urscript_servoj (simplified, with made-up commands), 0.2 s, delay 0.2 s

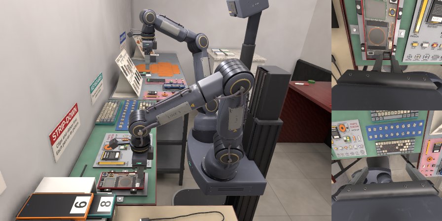R joints -12 11 16 63 -23 114 20, 395 -206 325, 0 0 -100, 0 -100 0, 110. L joints -7 11 -17 105 -10 62 -6, 403 286 48, 0 -14 -99, -1 -99 14, 23. Torso joints 373. Base. Camera 355 907 604, -5 -90 -44, -100 4 3
right: servoj([-0.2081, 0.1997, 0.2769, 1.0930, -0.3991, 1.9948, 0.3449])
right: rq_move(0)
left: servoj([-0.1160, 0.2000, -0.3038, 1.8339, -0.1685, 1.0786, -0.1107])
left: rq_move(201)
set_torso([0.373])
set_base([0.000, 0.000, 0.0000])

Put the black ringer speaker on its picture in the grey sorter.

left: servoj([-0.1091, 0.2092, -0.3059, 1.8463, -0.1665, 1.0559, -0.1163])
set_base([0.000, 0.000, 0.0001])
